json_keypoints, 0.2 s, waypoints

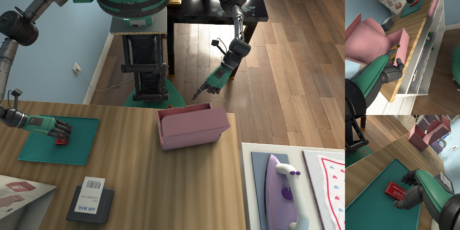R 536 -334 846, 0 0 -100, -1 100 0, 63, tips 15 8 125, 21 85 125, 4 87 125, -13 88 122, -27 90 109. L 362 337 877, 1 -2 -100, -68 74 -2, 0, tips 32 -83 88, 27 -144 97, 5 -40 64, -10 -37 59, -21 -38 54. Base. Camera 849 172 1551, -47 -1 -88, 1 100 -2
{"right": {"points": [535.6, -334.0, 966.0, 536.2, -375.1, 845.8, 534.9, -292.0, 846.2], "thumb": [15.0, 7.9, 124.8], "index": [21.0, 85.3, 125.2], "middle": [3.6, 86.8, 125.4], "ring": [-12.7, 88.3, 121.9], "little": [-27.4, 89.6, 108.7]}, "left": {"points": [360.8, 340.0, 996.6, 355.4, 344.7, 876.4, 368.9, 330.0, 876.9], "thumb": [31.6, -83.0, 87.8], "index": [27.0, -143.6, 96.7], "middle": [5.5, -40.2, 63.7], "ring": [-10.2, -37.1, 58.9], "little": [-21.2, -37.7, 54.3]}, "base": [0.0, 0.0, 0.000]}

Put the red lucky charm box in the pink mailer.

{"right": {"points": [535.5, -334.3, 947.7, 536.4, -376.7, 827.4, 535.1, -290.5, 827.9], "thumb": [15.7, 5.7, 124.8], "index": [21.0, 87.3, 125.2], "middle": [3.6, 87.8, 125.4], "ring": [-12.6, 88.4, 121.9], "little": [-27.4, 89.8, 108.6]}, "left": {"points": [361.5, 340.0, 996.9, 355.5, 345.1, 876.8, 369.1, 330.4, 877.1], "thumb": [31.6, -82.9, 87.5], "index": [26.2, -143.1, 97.3], "middle": [5.5, -40.5, 63.8], "ring": [-10.8, -36.4, 59.1], "little": [-21.8, -37.8, 54.5]}, "base": [0.1, 0.5, 0.000]}
